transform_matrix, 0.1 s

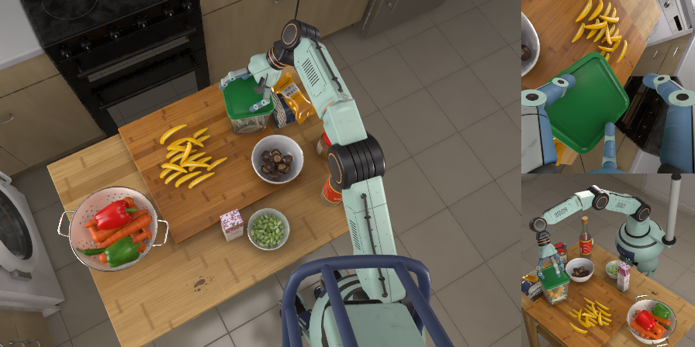R 668 23 221, 17 56 -81, 95 13 28, 108, tips 0 -61 147, 55 32 146, -51 34 147. Camera 112 319 1294, 27 -20 -94, -48 -88 4
matrix: -0.261 0.950 0.169 0.668 0.820 0.125 0.559 0.023 0.510 0.284 -0.812 0.221; gripper: 0.108; thumb: 0.000 -0.061 0.147; index: 0.055 0.032 0.146; middle: -0.051 0.034 0.147

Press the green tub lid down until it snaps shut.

matrix: -0.274 0.946 0.172 0.670 0.812 0.132 0.568 0.022 0.515 0.295 -0.805 0.235; gripper: 0.120; thumb: 0.000 -0.071 0.146; middle: -0.062 0.030 0.146
